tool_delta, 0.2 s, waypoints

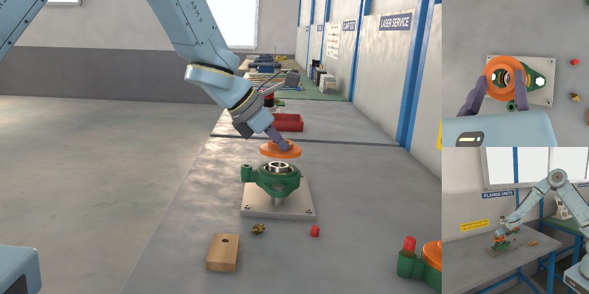R 120 201 710, 70 71 10, 13 0 -99, 48. Camera 313, 1 28 96, 100 -2 0

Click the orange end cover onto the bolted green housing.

R495511499499500500490
